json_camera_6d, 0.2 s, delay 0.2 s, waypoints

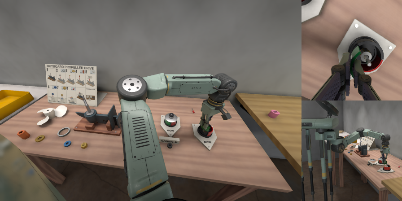R 291 127 590, 0 79 61, 92 -25 32, 4. Base. Camera 561, 0 -79 -61
{"arm": {"position": [0.291, 0.127, 0.590], "rotation": [-0.403, -0.561, 0.723, 0.915, -0.248, 0.318], "gripper": 0.004}, "base": [0.000, 0.000, 0.000]}

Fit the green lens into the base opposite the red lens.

{"arm": {"position": [0.291, 0.140, 0.598], "rotation": [-0.401, -0.561, 0.724, 0.916, -0.246, 0.316], "gripper": 0.000}, "base": [0.000, 0.000, 0.000]}
